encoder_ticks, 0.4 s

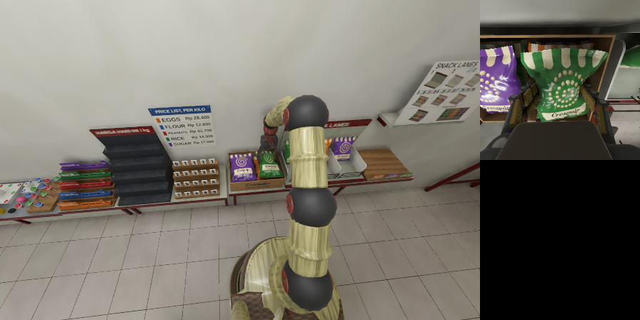R joints 4 43 4 89 -1 54 -5, 647 -47 974, -19 0 -98, 3 -100 0, 83. Torso joints 307. Base. Head -6 53. Camera 57 183 1791, 60 -6 -80, -10 -100 0
2094,2543,2092,3059,2036,2665,1988,83,307,0,0,2048,1983,2648

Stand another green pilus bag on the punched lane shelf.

2119,2430,2085,3123,2060,2665,1952,82,308,0,0,2048,1983,2648
